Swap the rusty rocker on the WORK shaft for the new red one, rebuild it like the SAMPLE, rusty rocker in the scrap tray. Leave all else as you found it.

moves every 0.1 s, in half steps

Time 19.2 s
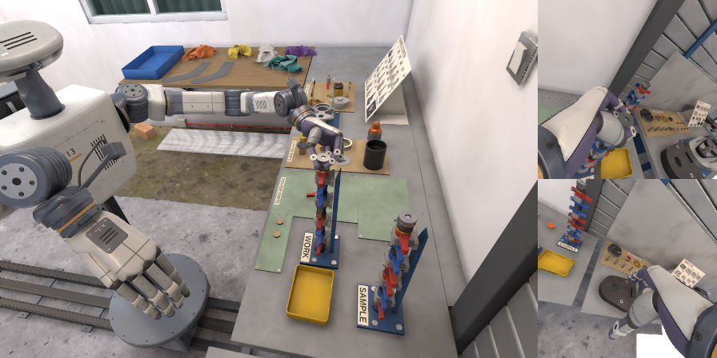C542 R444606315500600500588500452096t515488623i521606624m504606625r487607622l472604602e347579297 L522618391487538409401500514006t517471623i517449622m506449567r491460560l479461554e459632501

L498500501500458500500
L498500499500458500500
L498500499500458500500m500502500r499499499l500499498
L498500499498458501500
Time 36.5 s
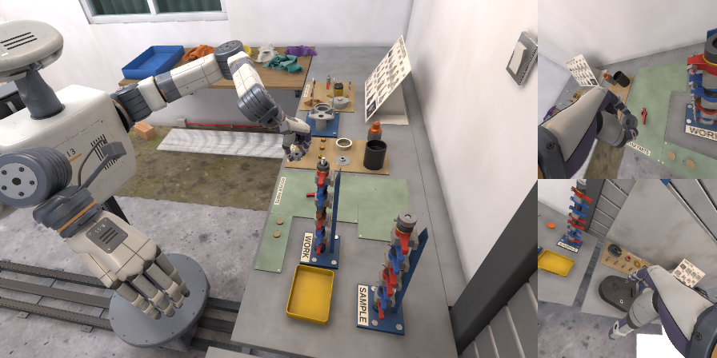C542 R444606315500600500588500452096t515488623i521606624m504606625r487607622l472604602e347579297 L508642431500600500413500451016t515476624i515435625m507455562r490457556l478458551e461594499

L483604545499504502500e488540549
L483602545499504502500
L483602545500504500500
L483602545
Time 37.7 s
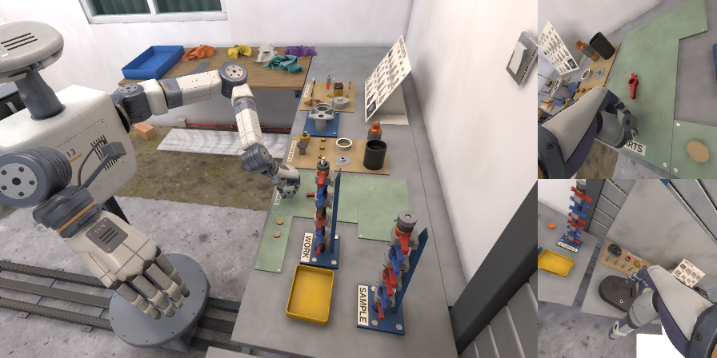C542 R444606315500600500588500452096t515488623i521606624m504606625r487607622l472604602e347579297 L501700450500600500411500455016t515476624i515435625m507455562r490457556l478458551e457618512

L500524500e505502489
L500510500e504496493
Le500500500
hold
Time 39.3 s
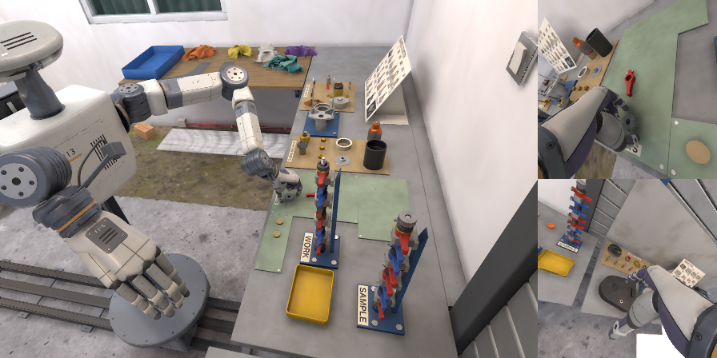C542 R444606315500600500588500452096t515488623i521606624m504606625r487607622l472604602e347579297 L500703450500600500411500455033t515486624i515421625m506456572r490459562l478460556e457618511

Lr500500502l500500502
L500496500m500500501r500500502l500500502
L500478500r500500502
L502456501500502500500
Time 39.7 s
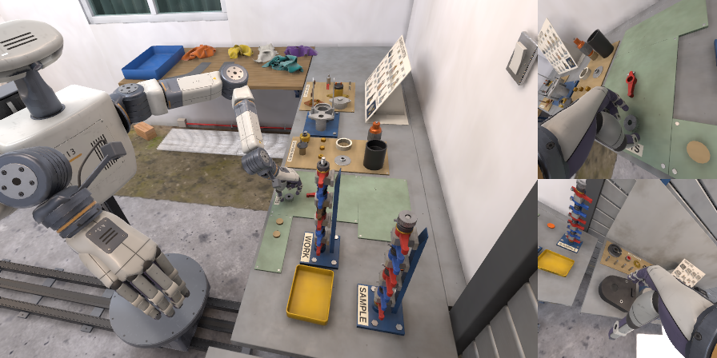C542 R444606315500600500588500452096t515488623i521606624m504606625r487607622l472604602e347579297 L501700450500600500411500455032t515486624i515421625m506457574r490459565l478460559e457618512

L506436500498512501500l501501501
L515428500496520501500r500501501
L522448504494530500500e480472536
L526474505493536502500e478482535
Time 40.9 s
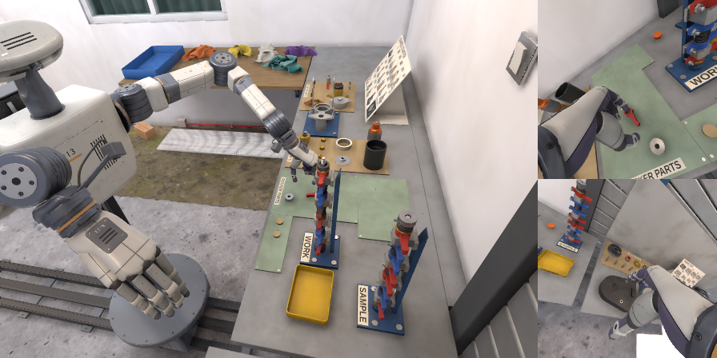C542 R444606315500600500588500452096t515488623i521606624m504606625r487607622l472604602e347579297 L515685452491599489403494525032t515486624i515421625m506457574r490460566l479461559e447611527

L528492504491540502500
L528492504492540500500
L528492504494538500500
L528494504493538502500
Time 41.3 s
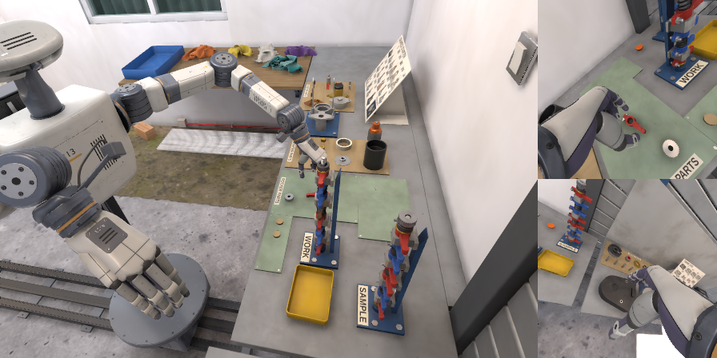C542 R444606315500600500588500452096t515488623i521606624m504606625r487607622l472604602e347579297 L521683453487598486414495551032t515486624i515421625m506457574r490460566l479461559e448612526

L528492504493540502500
L529494502491540502500
L527498501491538502500e521514469
L525508501491538502500e526516459
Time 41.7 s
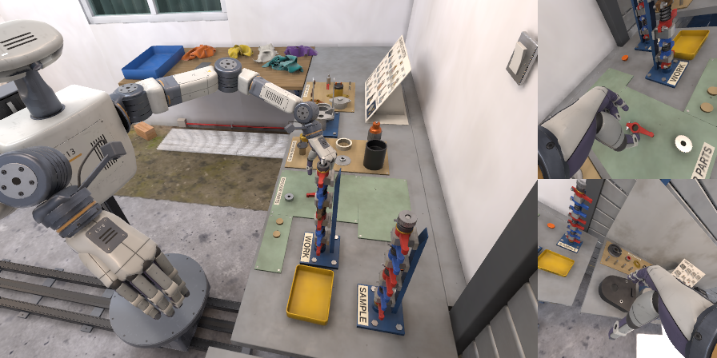C542 R444606315500600500588500452096t515488623i521606624m504606625r487607622l472604602e347579297 L526682453481597485431498572032t515486624i515421625m506457574r490460566l479461559e452615521

L520534502494532500500
L515560500496522499500
L508566500498512499500
L504552501
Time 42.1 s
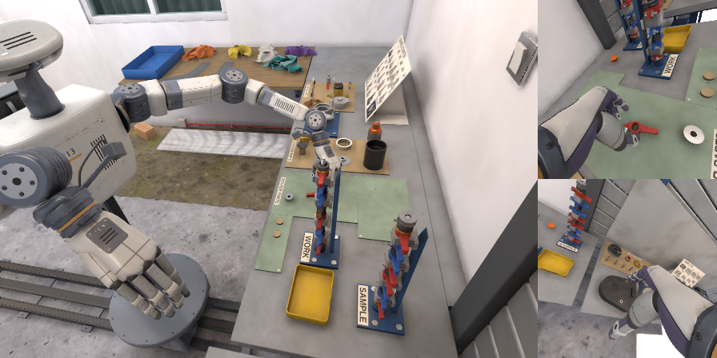C542 R444606315500600500588500452096t515488623i521606624m504606625r487607622l472604602e346579297 L529693453478597485442500582032t515486624i515421625m506457574r490460566l479461559e456622513

L499530502
hold
hold
hold
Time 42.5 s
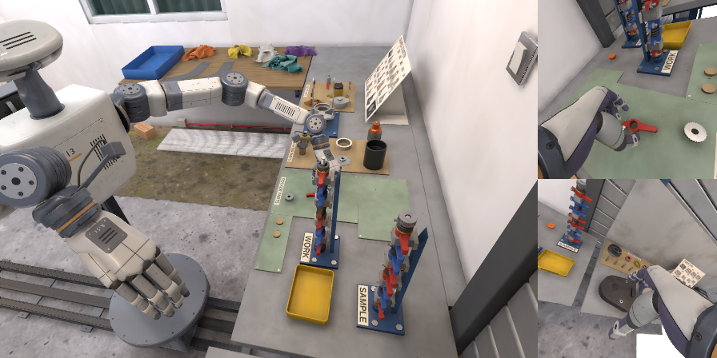C542 R444606315500600500588500452096t515488623i521606624m504606625r487607622l472604602e346579297 L529696453479597485442500582032t515486624i515421625m506457574r490460566l479461559e457624512

L501514498t500495500i500505500
L501526496
L501534496t500495500i500505500
L501530498t500496500i500505500
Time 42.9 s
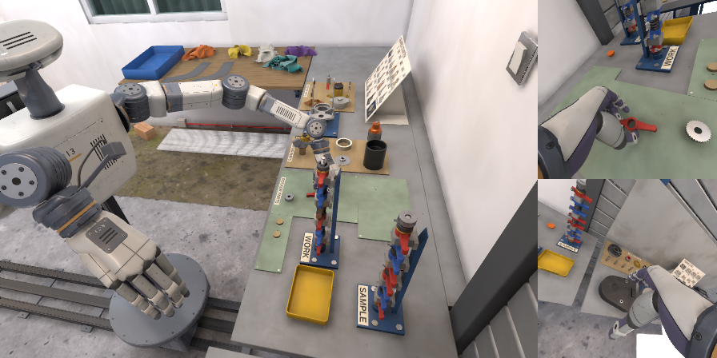C542 R444606315500600500588500452096t515488623i521606624m504606625r487607622l472604602e346579297 L529701453479597485442500582024t515481624i515426625m506457574r490460566l479461559e457626510

L500524500t500496500i500505500
L500516500t500496500i500505500
Lt500496500i500505500
Lt500496500i500505500
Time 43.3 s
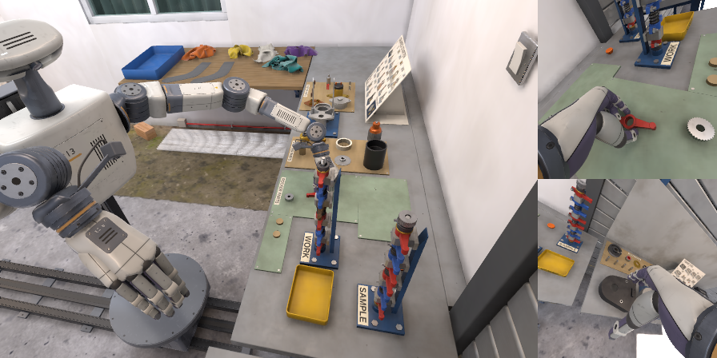C542 R444606315500600500588500452096t515488623i521606624m504606625r487607622l472604602e346579297 L529704453479597485442500581017t515476624i515432625m506457574r490460566l479461559e457628509

Lt500496500i500505500
Lt500495500i500505500
Lt500499500i500502500
Lt501491498i501509498m500500499r500500499l500500499
Lt501483495i502517494m500500497r500500497l500500497
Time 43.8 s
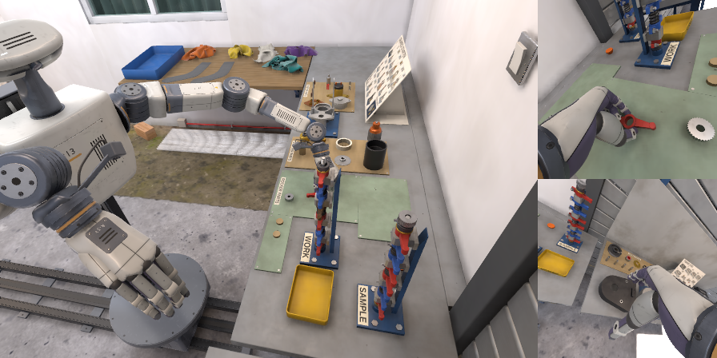C542 R444606315500600500588500452096t515488623i521606624m504606625r487607622l472604602e346579297 L529704453479597485442500581013t515474624i515435626m506457573r490460565l479461559e457628509

Lt502479493i503521492l501500497
Lm500500497r500500497
L500498500t502478493i504520493m500500497r500500497l501499498
L501482498m500500497l500500498
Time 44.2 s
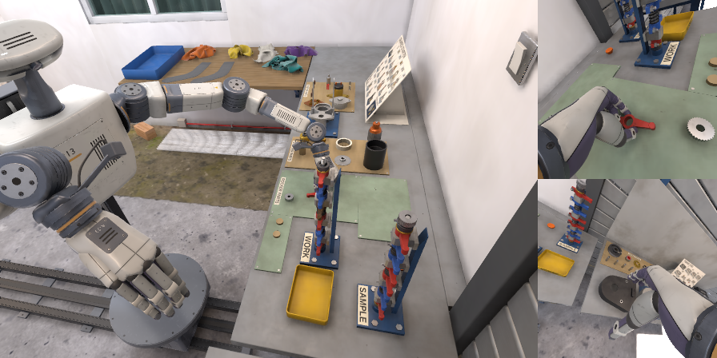C542 R444606315500600500588500452096t515488623i521606624m504606625r487607622l472604602e346579297 L529703453479597485442500582012t515473624i516436625m506456569r490460561l479460556e457628509

L499464498500498500500m500500497r500500497l500500498
L487456488500490500500m500500497l500500498
L473460476500482500500m500500497r500499497l500499498e487458538
L461474462500472500500
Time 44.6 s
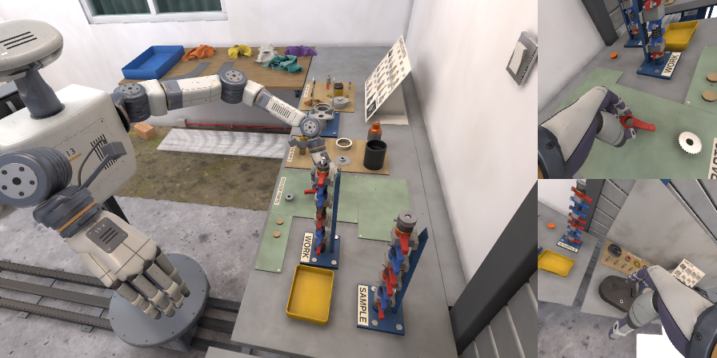C542 R444606315500600500588500452096t515488623i521606624m504606625r487607622l472604602e347579297 L526695449480597483435500576011t514473624i517436625m506456566r490460558l479460553e455622514

L456494458500468500500m500500497l500499498
L464524467500476500500m500499498r499499498
L480544482499488502500
L493544494499496502500
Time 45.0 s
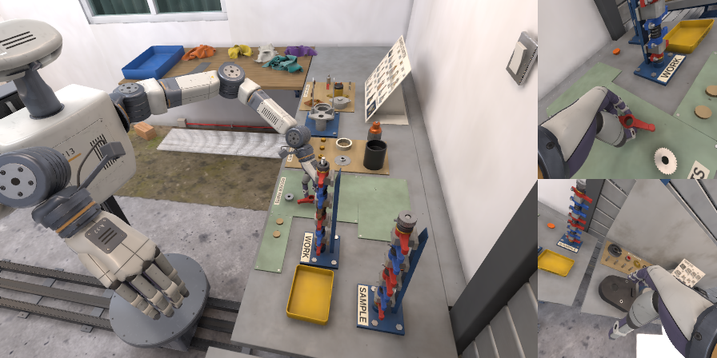C542 R444606315500600500588500452096t515488623i521606624m504606625r487607622l472604602e346579297 L519701444482597481425499566012t514473624i517436625m506455563r490459556l478459551e454619517

L501530498t504478494m500499499r500498499l500499499
L500512500
hold
hold
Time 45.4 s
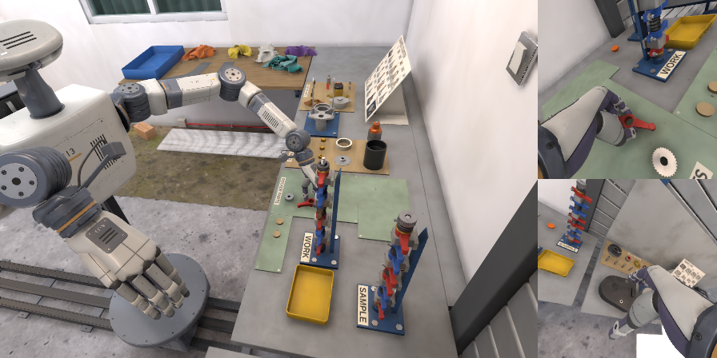C542 R444606315500600500588500452096t515488623i521606624m504606625r487607622l472604602e346579297 L519703443482597481425500566012t515472624i517436625m506455562r490457556l478458550e454621516

hold
L502500501t503484495i501516495
Lt501494499i500505499
Lt500501500i500499500
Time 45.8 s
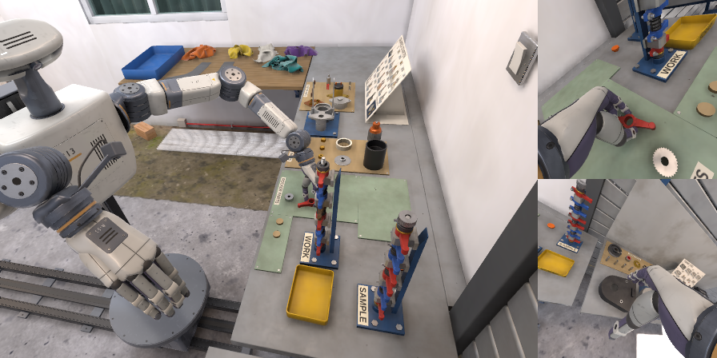C542 R444606315500600500588500452096t515488623i521606624m504606625r487607622l472604602e346579297 L520703443482597481425500566013t515473625i517435626m506455562r490457556l478458550e454621516

Lt500503500i501497500
Lt500505500i501496500
Lt500517500i500483500m500501505r500502504l500502504
Lt500515500i499484500m500502507l500501503
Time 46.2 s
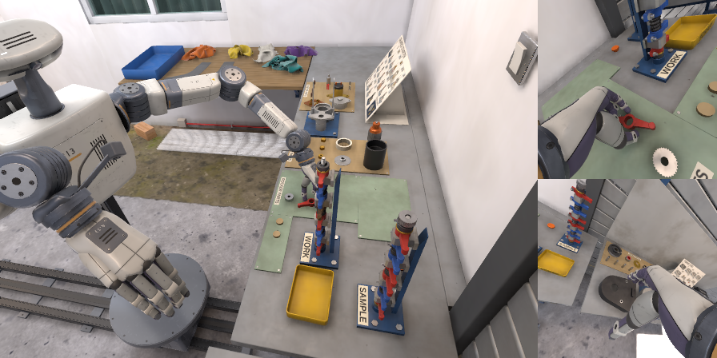C542 R444606315500600500588500452096t515488623i521606624m504606625r487607622l472604602e346579297 L520703443482597481425500566030t515484625i517423626m506456565r490458558l478460552e454621516

Lt500510500i498489500m500502507r500502507l501502505
Lm500500506l501501503
Lm500500505r500500504
Lr500500502l500500502
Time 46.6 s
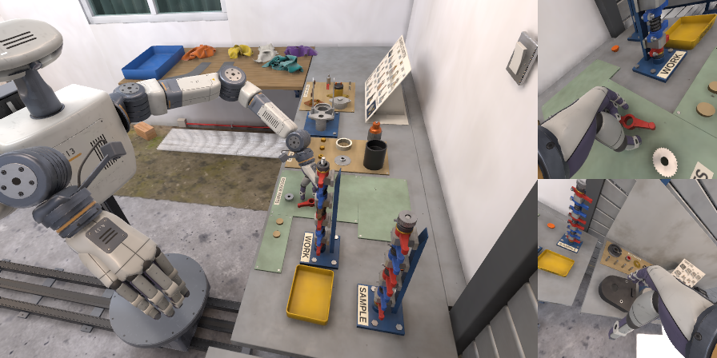C542 R444606315500600500588500452096t515488623i521606624m504606625r487607622l472604602e346579297 L520703443482597481425499566039t515490625i516416626m506457573r490460564l478461556e454621516

Lt500499500r500500502
L500496500r500500502l500500502
L500478500
L500456500500498500500l501500502
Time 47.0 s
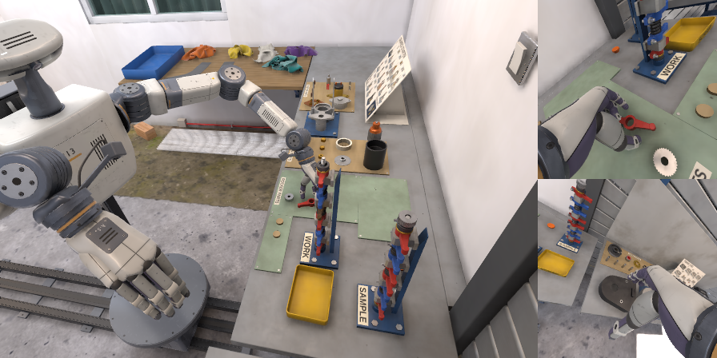C542 R444606315500600500588500452096t515488623i521606624m504606625r487607622l472604602e346579297 L520701443483597481425500566038t515490625i516417626m506457574r490460566l478461558e454620517

L498426493498494499500e493458519
L496406486496488499500
L492398477496478501500
L488400468493468502500
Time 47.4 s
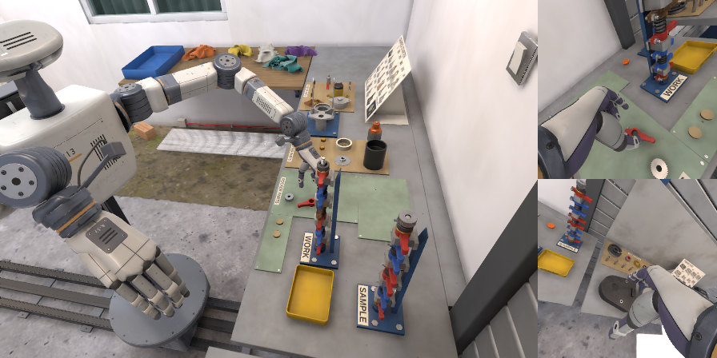C542 R444606315500600500588500452096t515488623i521606624m504606625r487607622l472604602e347579297 L518682440485596476417501556038t515490625i516417626m506457574r490460566l479461560e452611521

L488402461491464502500
L488404461491462502500
L488408461491462502500e498468499
L489406459491460502500e502466492
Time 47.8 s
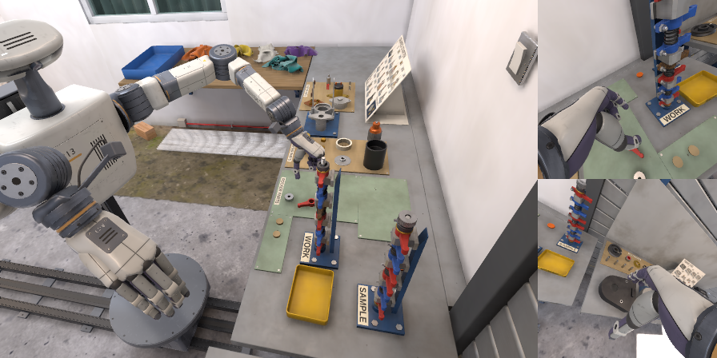C542 R444606315500600500588500452096t515488623i521606624m504606625r487607622l472604602e347579297 L516662431492594467405504532038t515490625i516417626m506457574r490460566l479461560e450604523

L489406459491460502500e506468487
L489406459489462501500e507468483
L487404459489462501500
L487406459491462502500
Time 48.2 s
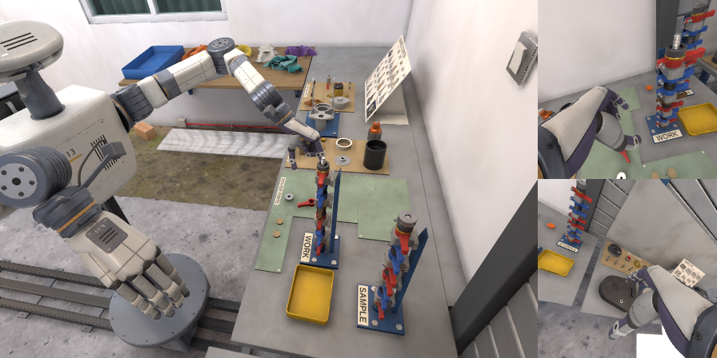C542 R444606315500600500588500452096t515488623i521606624m504606625r487607622l472604602e347579297 L514642423502592460400504505038t515490625i516417626m506457574r490460566l479461560e452597520

L487406459491462502500
L487406459491462502500
L487406459491462502500e515446448
L487406459491462502500e512440441
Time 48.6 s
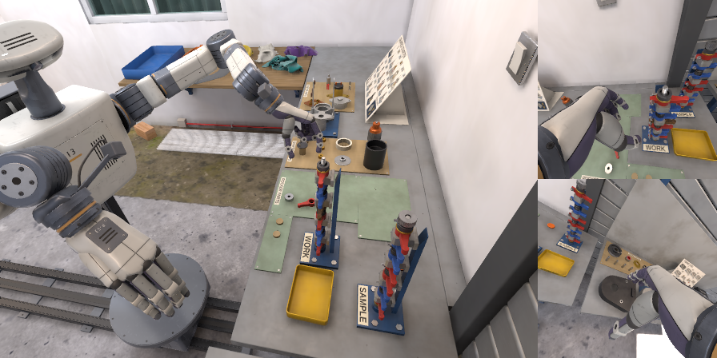C542 R444606315500600500588500452096t515488623i521606624m504606625r487607622l472604602e347579297 L512623415513589456403503478038t515490625i516417626m506457574r490460566l479461560e455589511

L490410456491462502500e510440434
L493418450491464502500
L505446443494474500500
L518478436498484499500
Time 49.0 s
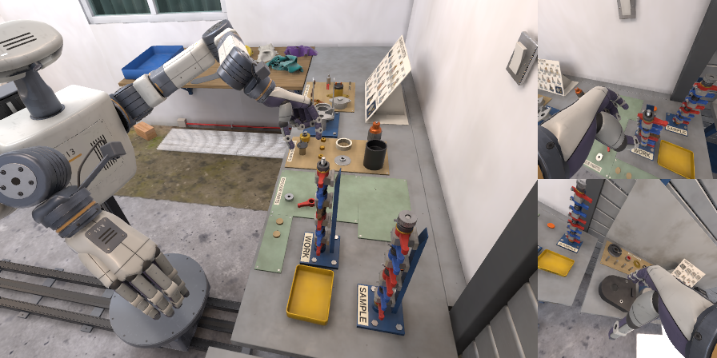C542 R443606315500600500588500452096t515488623i521606624m504606625r487607622l472604602e347579297 L512608404522587455410500457038t515490625i516417626m506457574r490460566l479461560e457578497

L524512444500494500500
L521528454
L517536467
L513536477
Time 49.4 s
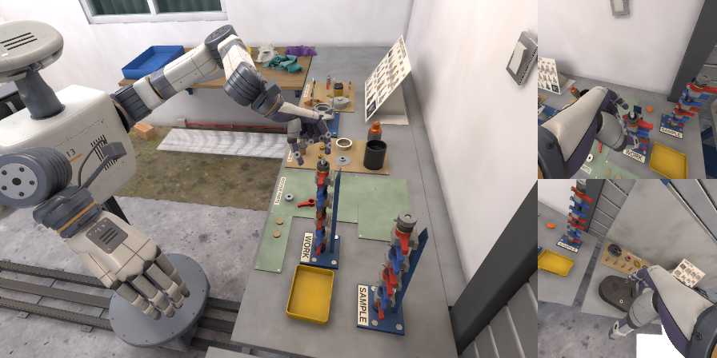C542 R444606315500600500588500452096t515488623i521606624m504606625r487607622l472604602e347579297 L516614395522587456411500455038t515490625i516417626m506457574r490460566l479461560e460578486

L508532486
L503526490e502504492
L501516496
hold
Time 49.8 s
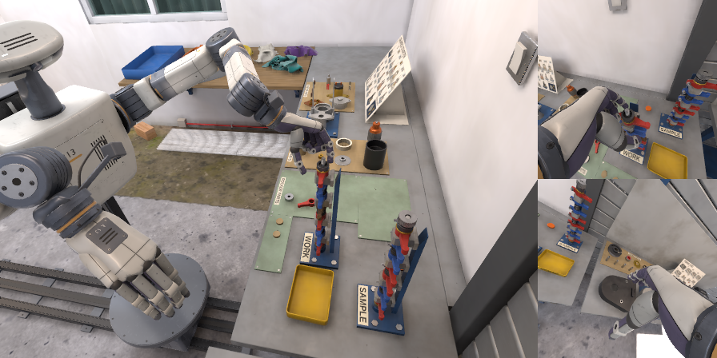C542 R444606315500600500588500452096t515488623i521606624m504606625r487607622l472604602e347579297 L517618393523587455410500455039t515490625i516415626m506457574r490460566l479461560e461580484

Li499501500
Li499502499
L500500500
L500496500i499503499
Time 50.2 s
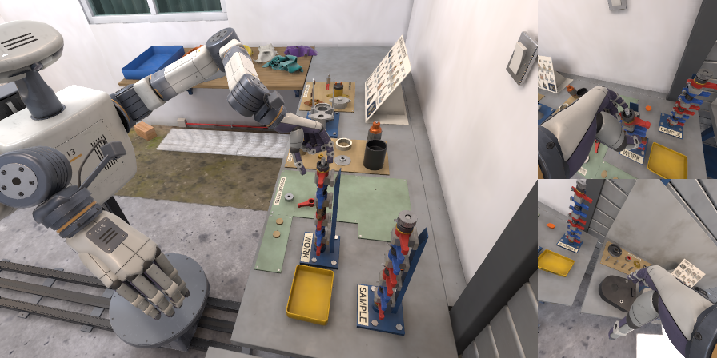C542 R444606315500600500588500452096t515488623i521606624m504606625r487607622l472604602e347579297 L517618393522587455410500456038t515490625i515415625m506457574r490460566l479461560e461580484

L498490499
L494490498i500503500
L495492496
L497498497i501500501
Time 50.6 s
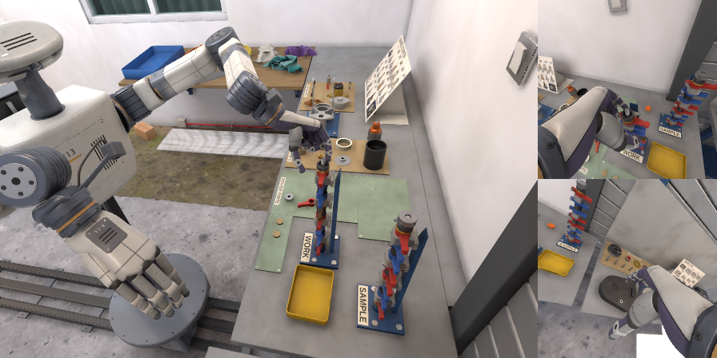C542 R444606315500600500588500452096t515488623i521606624m504606625r487607622l472604602e347579297 L516616393522587455410500456037t515490625i515418625m506457574r490460566l479461560e461579483

Li501499501
hold
Li500499500
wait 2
L498502499
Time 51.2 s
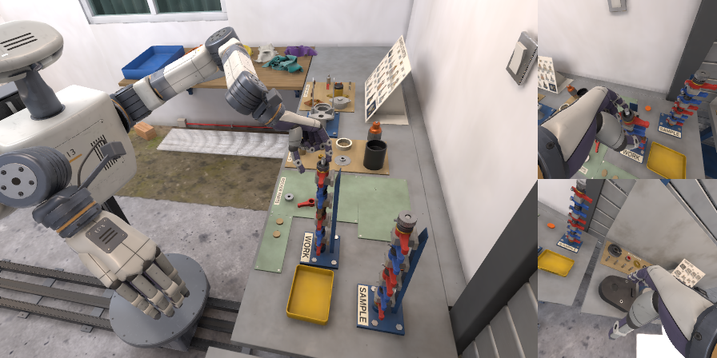C542 R444606315500600500588500452096t515488623i521606624m504606625r487607622l472604602e347579297 L516617393522587455410500456038t515489625i515417626m506457574r490460566l479461560e461579483

L498504499
L498506499
hold
hold
hold
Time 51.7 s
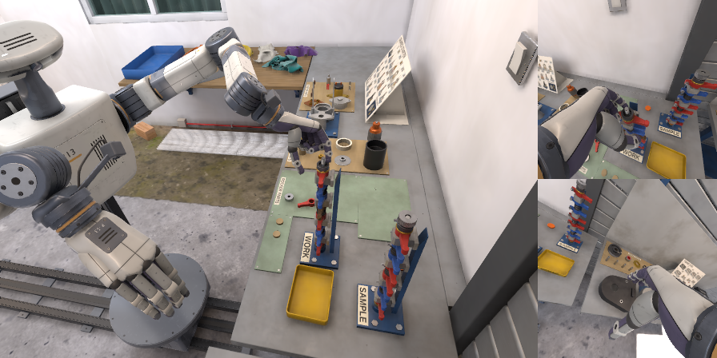C542 R444606315500600500588500452096t515488623i521606624m504606625r487607622l472604602e347579297 L515617393523587455410501456038t515489625i515416626m506457574r490460566l479461560e461580483

L513502506t500496500i500505500
L524500511
L527504514t500496500i500505500
L522506510t500496500i500505500
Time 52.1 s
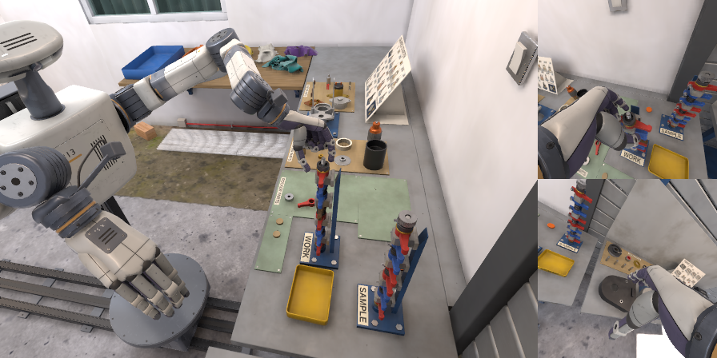C542 R444606315500600500588500452096t515488623i521606624m504606625r487607622l472604602e347579297 L519617394522587456410500456032t515486625i516421626m506457574r490460566l479461560e461581484

L512508508i500505500
L505508504t500496500i500505500
L502508501t500496500i499505500
Lt500496500i499505500
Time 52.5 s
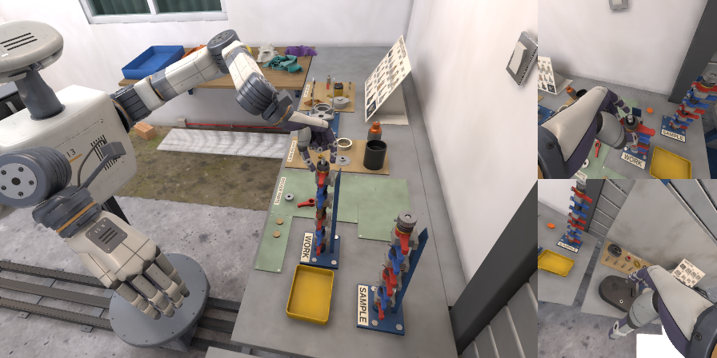C542 R444606315500600500588500452096t515488623i521606624m504606625r487607622l472604602e347579297 L521619395522587455410500456024t515481625i515427626m506457574r490460566l479461560e461582485

Lt500495500i500506500
Lt500495500i500506500
Lt500495500i500506500
Lt500495500i500506500
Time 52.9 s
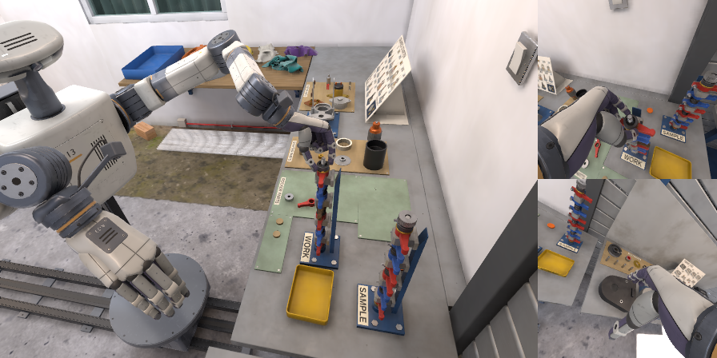C542 R444606315500600500588500452096t515488623i521606624m504606625r487607622l472604602e347579297 L521619395522587455410500456016t515476625i515434626m506457574r490460566l479461560e461582485

Lt500494500i500502500
Lt500495499i501506498
Lt501489497i502513496m500500498r500500498l500500498
Lt501484495i503519494m500500497r500500497
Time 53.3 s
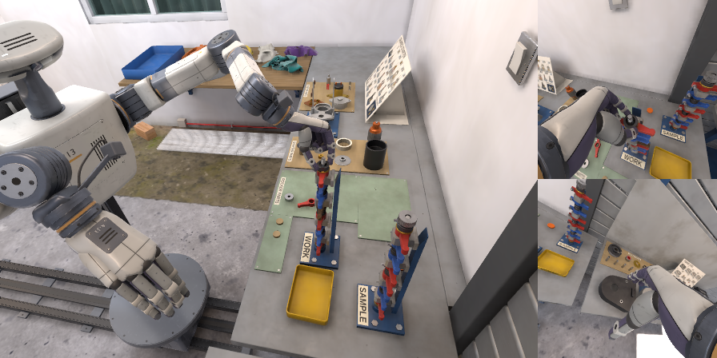C542 R444606315500600500588500452096t515488623i521606624m504606625r487607622l472604602e347579297 L521619395522587455410500456013t515474625i515435626m506457574r490460566l479461559e461582485

Lt501483495m500500497l501500497
L498496499t501482495i503519494m500500497r500500497
L498480499m500500497r500500497l501500498
L498458499m500500497r500500497l500500498
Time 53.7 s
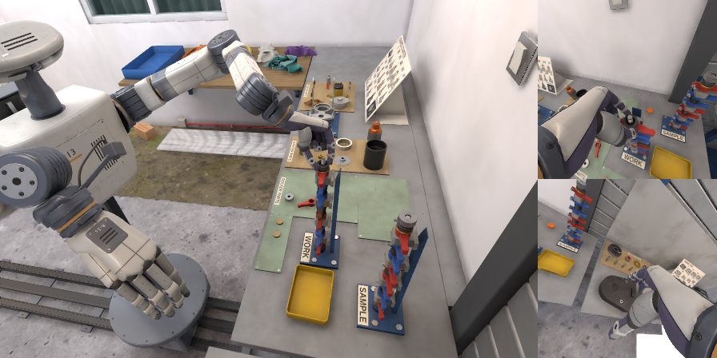C542 R444606315500600500588500452096t515488623i521606624m504606625r487607622l472604602e347579297 L521618395522587455410500455012t515473624i516436626m506456570r490460562l479461556e461581485

L498438506m500500497r500500497l500500498e490472499
L495434517e487470509
L488456551t502482495m500500497r500499497l500499498e485484546
L480486586e483506583
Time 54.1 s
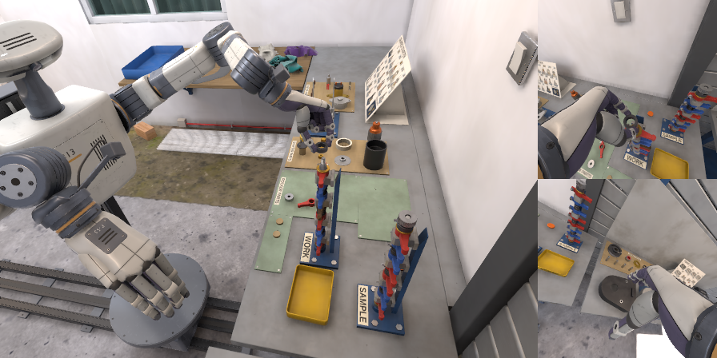C542 R444606314500600500588500452096t515488623i521606624m504606625r487607622l472604602e347579297 L519607399522587455410500456012t515474625i516436626m507456566r490460559l479460554e459577488

L478516608m500500497l500499498e479522604
L477536604e476532601
L479560590m500499498r499499499l500499499
L481578574
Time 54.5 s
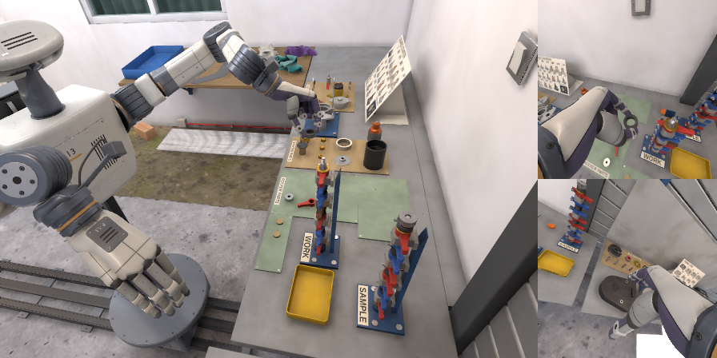C542 R444606315500600500588500452096t515488623i521606624m504606625r487607622l472604602e347579297 L515613420523586455410501455012t516474625i516436626m507456563r490459557l478459552e454583509

L486592565
L487594563r500499499l500499499
L487594563e474548557
L485594562e467542557
